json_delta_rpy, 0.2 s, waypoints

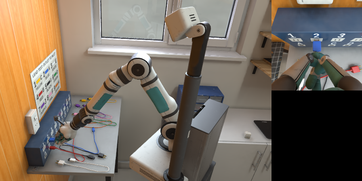R 597 322 93, 56 43 -71, -10 -81 -57, 11, tips 0 24 108, -22 9 81, 5 5 138, 5 -8 127, -6 -4 138. Base. Camera -285 825 944, 51 -71 -48, -80 -60 5

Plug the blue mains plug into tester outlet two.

{"arm": {"position": {"x": 0.2, "y": -0.4, "z": 0.5}, "rotation": {"roll": 0.0, "pitch": -0.1, "yaw": 0.0}, "grip": 0.13, "thumb": {"thumb_x": 0.0, "thumb_y": 4.0, "thumb_z": -7.2}, "index": {"index_x": 2.9, "index_y": -2.5, "index_z": 12.5}, "middle": {"middle_x": -12.0, "middle_y": -13.9, "middle_z": -15.9}, "ring": {"ring_x": 4.0, "ring_y": -3.0, "ring_z": -5.3}, "little": {"little_x": 16.8, "little_y": 7.1, "little_z": -15.7}}}
